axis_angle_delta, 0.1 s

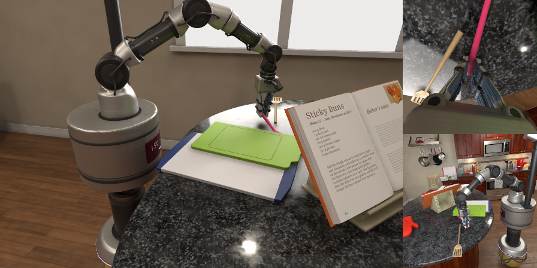R 562 263 35, -4 7 -100, -92 -39 1, 14. Camera 577 -896 503, -22 86 -45, 97 24 -1

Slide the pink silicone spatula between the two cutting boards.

position: 0.8 -1.9 -0.1; rotation: 0.90 0.31 0.30 0.2; gripper: 0.0
